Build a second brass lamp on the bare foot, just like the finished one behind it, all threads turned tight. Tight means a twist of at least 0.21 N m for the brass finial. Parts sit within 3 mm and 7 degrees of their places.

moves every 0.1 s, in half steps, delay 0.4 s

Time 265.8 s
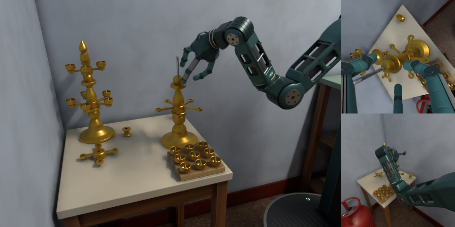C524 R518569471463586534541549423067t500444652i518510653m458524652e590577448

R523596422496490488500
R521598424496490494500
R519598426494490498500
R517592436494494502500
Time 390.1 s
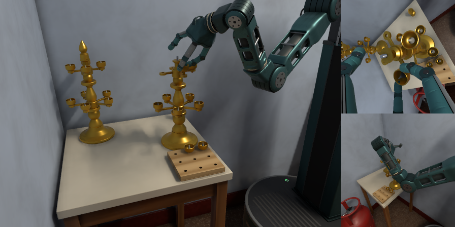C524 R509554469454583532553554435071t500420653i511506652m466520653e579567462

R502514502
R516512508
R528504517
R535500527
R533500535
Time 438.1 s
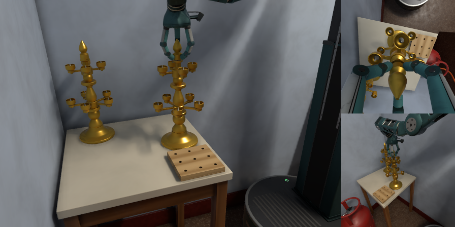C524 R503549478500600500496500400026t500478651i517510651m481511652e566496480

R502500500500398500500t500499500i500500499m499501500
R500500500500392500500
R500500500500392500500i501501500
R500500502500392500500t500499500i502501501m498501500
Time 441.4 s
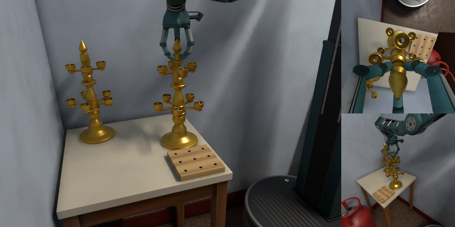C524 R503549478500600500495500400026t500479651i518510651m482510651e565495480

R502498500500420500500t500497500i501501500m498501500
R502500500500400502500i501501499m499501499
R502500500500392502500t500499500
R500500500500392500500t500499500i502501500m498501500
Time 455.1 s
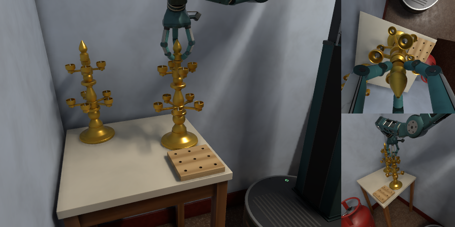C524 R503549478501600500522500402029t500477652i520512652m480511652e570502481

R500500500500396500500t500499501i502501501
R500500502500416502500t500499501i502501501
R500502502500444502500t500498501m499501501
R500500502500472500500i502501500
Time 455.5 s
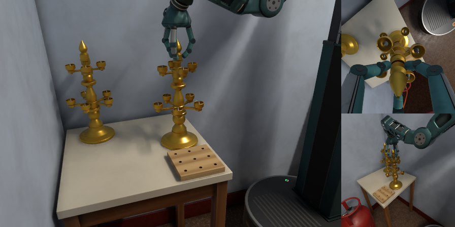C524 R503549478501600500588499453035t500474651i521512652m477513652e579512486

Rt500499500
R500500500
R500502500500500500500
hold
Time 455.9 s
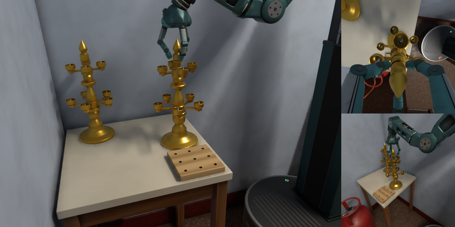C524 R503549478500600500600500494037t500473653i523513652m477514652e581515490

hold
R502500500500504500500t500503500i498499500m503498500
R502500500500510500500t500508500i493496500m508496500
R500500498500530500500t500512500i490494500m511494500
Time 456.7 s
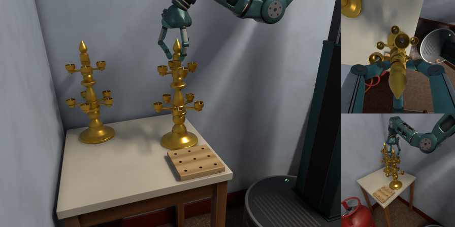C524 R503549478500600500600500491030t500477653i520512653m480512653e581515489

R500500500500610500500t500510496i489494495m513493494
R500498500502608500500t500511495i487493493m514492493
R500498500502604500500t500513494i486491492m516491491
R500500502502582500500
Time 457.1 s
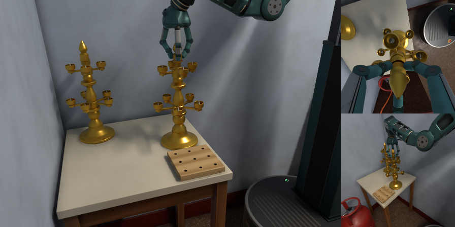C524 R503549478501600499571499430026t500478651i518510651m482511651e577510484

R500498502500558500500m515491492
R502498502500530500500t500510496i488493494m512493494
Rt500508497i490494495m510494495
Rt500507497i491494496m510494496
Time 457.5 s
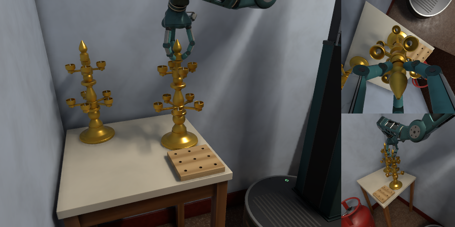C524 R503549478500600500514500401025t500479651i518510651m482510651e568498480

Rt500509496i489493494m512493494
Rt500508497i491494496m510494496
R500498500500496500500t500503499i497498499m503498499
R500498500500490500500t500499500i501500500m499500500
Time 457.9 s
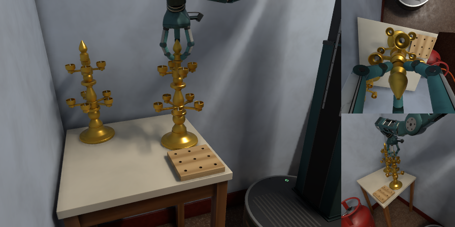C524 R503549478500600500496500400026t500479651i518510651m482511651e566495480

R500498500500470500500t500499500
R500498500500448500500t500498500i501501500m499501500
R502498500500422500500t500498500i501501500m498501500
R502498500498402500500
R502500500498392500500i501500499
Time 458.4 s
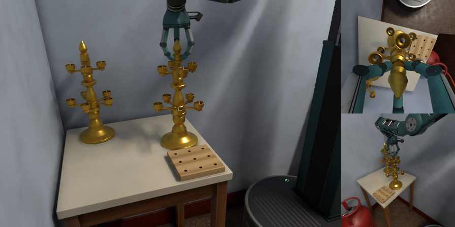C524 R503549478500600500505500400029t500477651i520511652m480511652e567497480

R500500502500392502500t500499500i501501500m499501500
R500500502500392502500t500499500
R500500502500396500500t500498501i502501501m498501501
R500500502500416500500t500498501
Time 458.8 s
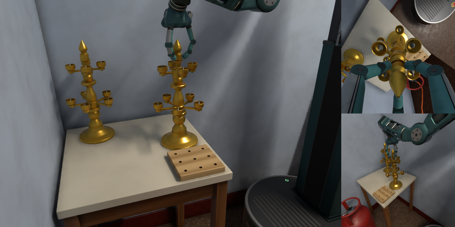C524 R503549478501600499564499423033t500475652i521512651m479512652e575508483

R500500502500444502500i502501501
R500500500500472502500t500499500m499501500
R502502500500490500500t500499500
hold
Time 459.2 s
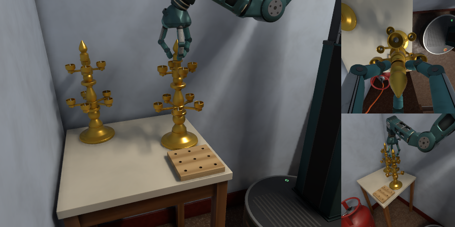C524 R503549478500600500599500483036t500474652i523513652m477513653e581514489

R500500500
Rt500503500i497499500m503498500
R500500500500504500500t500508500i493496500m508496500
R500500500500510500500t500512500i490494500m511494500
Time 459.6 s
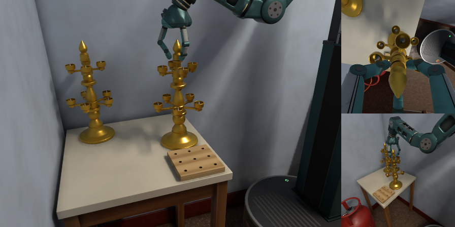C524 R503549478500600500600500496039t500472652i524514653m476514653e581515490

R500500500500530500500t500504499i495497498m505497498
R502500500500552498500t500507496i491495494m510494494
R502502500500578498500t500510494i487493492m514492491
R500502500500596500500
R502500500502608500500t500512495i486492493m515491492
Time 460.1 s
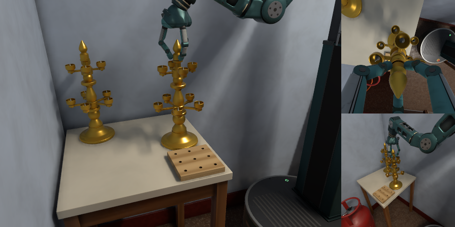C524 R503549478500600500600500491027t500479654i519511654m481511654e581515489

R502500500502610500500t500513494i484491491m516490491
R500500500500610500500i483490491m517490490
R500500500500604500500
R500500500500584500500i484490491
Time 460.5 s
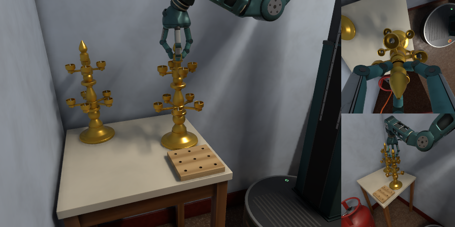C524 R503549478500600500572500430025t500479652i518510652m482511652e577510484

R500500500500556500500
R500500500500528500500t500509496i489494495m511493494
R500500500500510500500
hold
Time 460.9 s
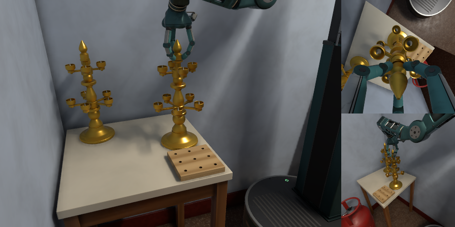C524 R503549478500600500514500401025t500479652i518510651m482510652e568498480

Rm512493494
Rt500507497i492495496m509494496
R500500500500496500500t500502499i497498499m503498499
R500498500500490500500t500499500i501500500m499500500
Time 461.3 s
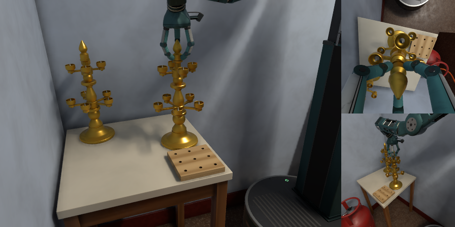C524 R503549478500600500496500400026t500479652i518510652m482511652e566495480

R500498500500470500500t500499500m499501500
R500498500500448500500t500498500i501501500m499501500
R500500500500422500500t500498500i502501500m498501500
R502500500500404500500t500497500i502501500m498501500
R502500502500394500500i502501500
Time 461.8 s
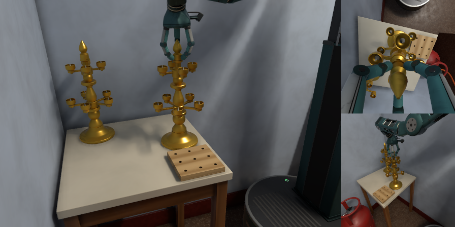C524 R503549478500600500505500400029t500477652i520511652m480511652e567497480

R500500502500390500500
R500500502500390500500t500499500i502501500m498501500
R500500500500396502500t500499500
R500500502500418502500t500499500
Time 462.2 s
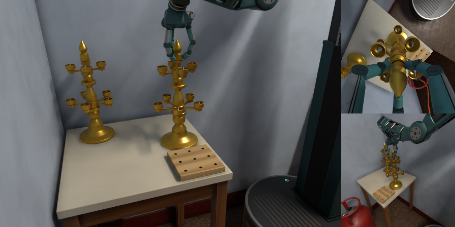C524 R503549478500600500564500423034t500474652i522512652m478513652e575508483

R500500502500444500500
R500500502500472500500
R500500500500490500500
hold
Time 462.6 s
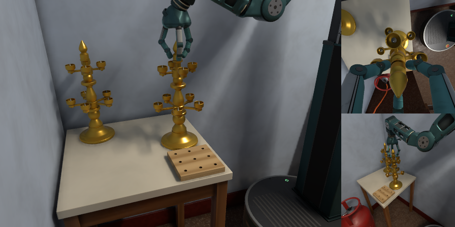C524 R503549478500600500597500478037t500473652i523513652m477514652e581515489

Ri501500500
Rt500502500i498499500m502499500
R500500500500504500500t500507500i493496500m507496500
R500500500500510500500t500511500i490494500m510494500
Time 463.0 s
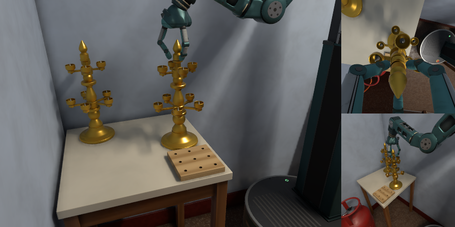C524 R503549478500600500600500496038t500473652i524514652m476514652e581515490

R502500500500530500500t500503501i498499500m502499500
R502502500500552500500t500504498i494497497m507496496
R502502500500578498500t500509494i487493492m514492491
R500502498500596498500t500509495i489494494m513493493
R500500498500608500500t500509495
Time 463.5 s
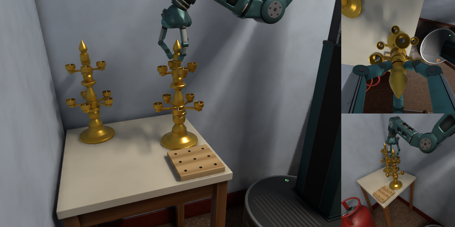C524 R503549478500600500600500491027t500479653i519511653m480511654e581515489

R500500498500610502500t500510495i488493493m514491492
R498500500500610500500t500512494i486492492m516490491
R498500500500604500500i485492492m517490491
R498500500502582500500
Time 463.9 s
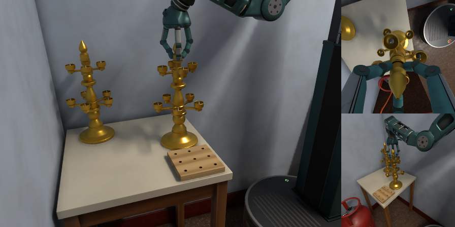C524 R503549478501600499572499430025t500479651i517510651m481511652e577510484

R498498500502556500500
R498498502500530500500
hold
Rt500510495i487493493m515491492
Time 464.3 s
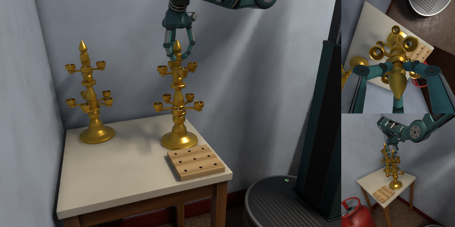C524 R504549478500600499514500401025t500479651i517510651m482511651e568499480

Rt500512495i485492492m517489491
Rt500509496i489494494m513492493
R498498502500496500500t500503499i496498498m504497498
R498498500500490500500t500499500i501500500m499500500
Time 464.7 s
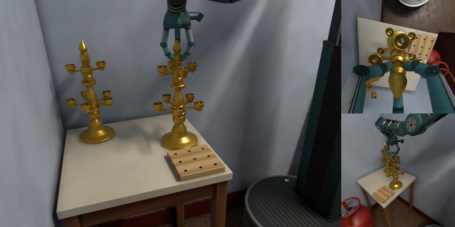C524 R504549478500600500496500400025t500479651i517510651m482511651e566495480

R498498500500470500500t500499500
R498498500500448500500t500498500i501501500m499501500
R500498500500422500500t500498500i501501500m498501500
R502500500500402500500
R502500500500392500500
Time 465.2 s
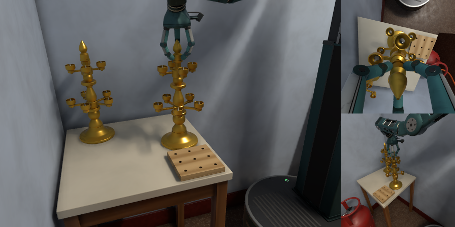C524 R503549478500600500501500400028t500478651i519511651m480511652e567497480

R502500502500390500500i500500499
R500500502500390500500
R500502502500396500500t500499500i502501500m499501500
R500500502500418502500t500498500i503502501m498501500
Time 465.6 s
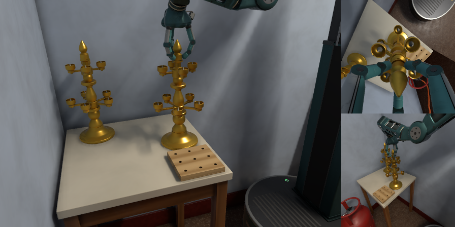C524 R503549478500600500556500417032t500475652i521512652m479512652e575508483

R500500502500444502500
R500500500498470500500t500498501i502501501
Rm499501501
hold
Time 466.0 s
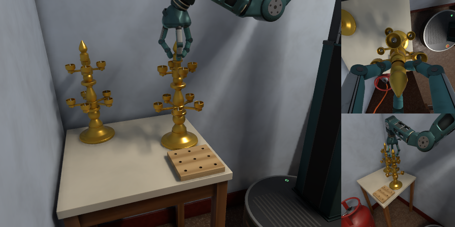C524 R503549478500600500599500483035t500474652i522513651m478513652e581515489

hold
R500500500500504500500t500503500i498499500m502499500
R500500500500512500500t500508500i493496500m507496500
R502500500500530500500t500512500i490494500m511494500
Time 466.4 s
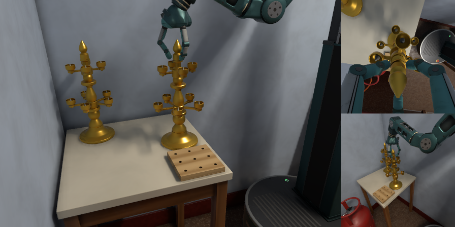C524 R503549478500600500600500496039t500472652i524514652m476514653e581515490

R502500500502552500500t500502499i498499499m503498499
R502502500502578498500t500505497i493496496m508495495
R500504498500596498500t500511494i486492492m515491491
R498500500500606500500t500513494i486492492m516491491
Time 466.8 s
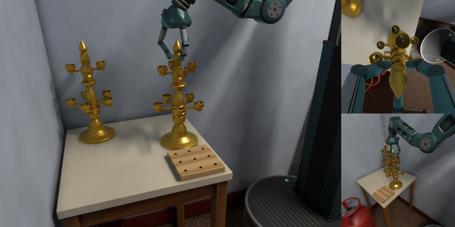C524 R503549478500600499600500490030t500478653i520512652m480512653e581515489

R498500500500610500500t500514494i485491492m516490491
R498500500502610500500i484491492m517490491
R498500500502604500500t500514494
R498500502502582500500
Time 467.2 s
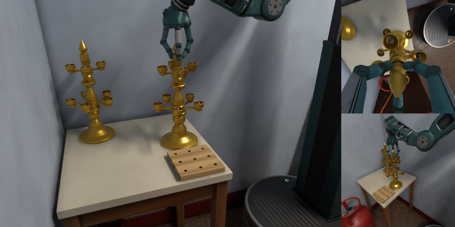C524 R503549478501600499578499438026t500479652i518510651m482511652e577510484

R498500502500558500500
R498500502500530500500
hold
hold
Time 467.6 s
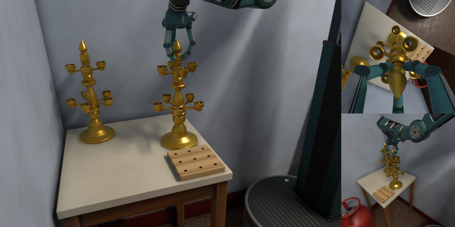C524 R503549478500600500515500401025t500479652i518510651m482511652e568498480

R498500502498496500500t500511495i488493494m513492493
R498498502498490500500t500504498i496497498m505497498
R498498502498470500500t500499500i501500500m499500500
R498498502500446502500t500499500
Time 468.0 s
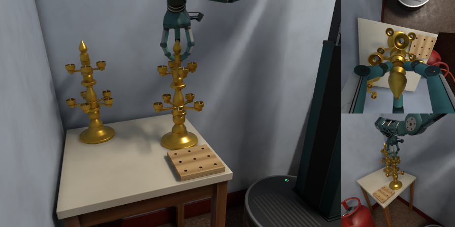C524 R503549478500600501496501400025t500479652i518510651m482511652e565495480

R500498502500420502500t500498500i501501500m498501500
R500500500500402500500t500498500i501501500m498501500
R502500500500394500500t500497500i502501500m497502500
R502500500500392500500
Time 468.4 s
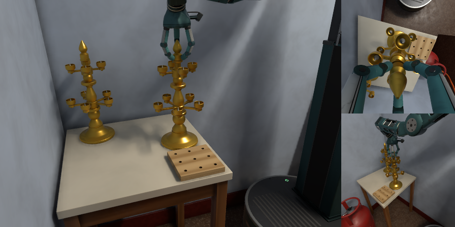C524 R503549478501600500510500400028t500478652i520511652m481511652e568499480

R502500502500392500500t500498500
R500500502500394500500t500498500i502501500m499501500
R498500502500416502500
R498500500500444502500
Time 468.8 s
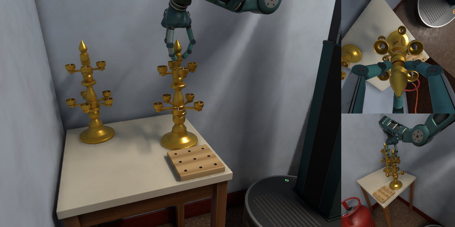C524 R503549478500600500577500437034t500475652i521512652m478513652e577511484

R500502500500472500500i501501500
hold
Rm499500500
hold
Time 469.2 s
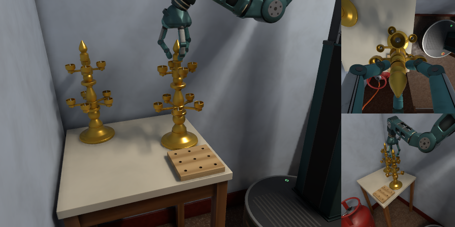C524 R503549478499600500599501488037t500473652i523513652m477513652e581515489

Rt500502500i498499500m502499500
R500500500500504500500t500508500i494496500m507496500
R500500500500510500500t500511500i491495500m510494500
R500500500500528500500t500505500i495497500m504497500
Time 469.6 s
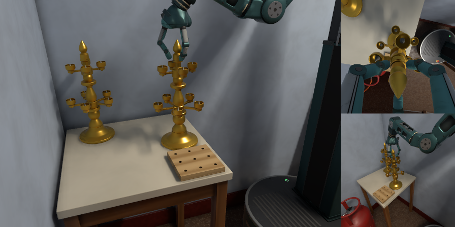C524 R503549478500600500600500496039t500473652i524514652m476514652e581515490

R500500500500552500500t500502498i496498498m505497497
R502502500500578498500t500508495i489494493m513493492
R500502500500598500500i489494493
R498500500500608500500i490494495
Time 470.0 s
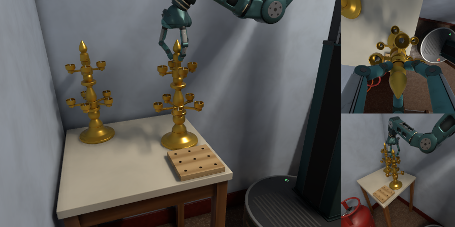C524 R503549478500600500599500487028t500479653i519511653m480511654e581515489

R500500500500608500500t500510495i489493494m513492493
R500500500500608500500t500511495i487492493m514491492
R498500500500604500500t500513494i485491492m516490491
R498500502502584500500m516490491
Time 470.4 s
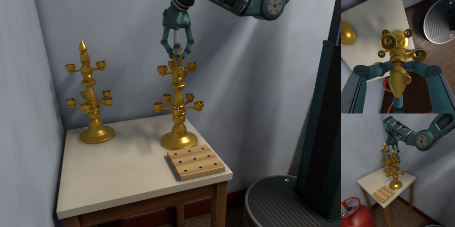C524 R503549478500600500571500430026t500479652i518510651m482511652e577510484

R500498502502556500500
R500498502500528500500
R500500502498510500500
Rt500510495i488493494m513492493
